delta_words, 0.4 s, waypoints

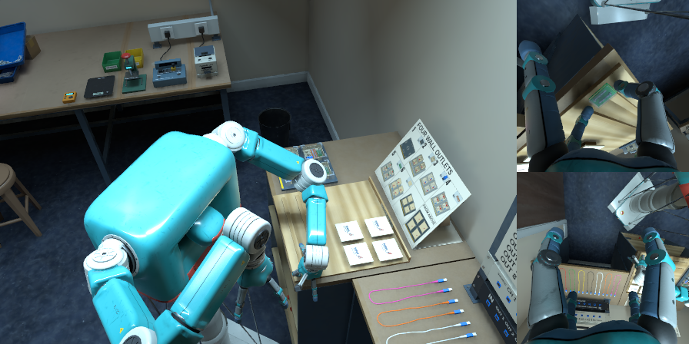R -64 856 517, 0 100 0, 47 0 88, 126, tips 0 -73 123, 72 0 123, 0 72 123, -72 0 123. L 86 1323 862, -8 94 34, -98 -1 -21, 46, tips 0 29 123, 94 0 111, 0 -30 123, -98 0 106. Base. Camera 2170, -5 69 72, 100 7 0

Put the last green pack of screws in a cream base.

R right 0 L right 0 close 25t500491500i502500498m500508500r502500502 B500500500
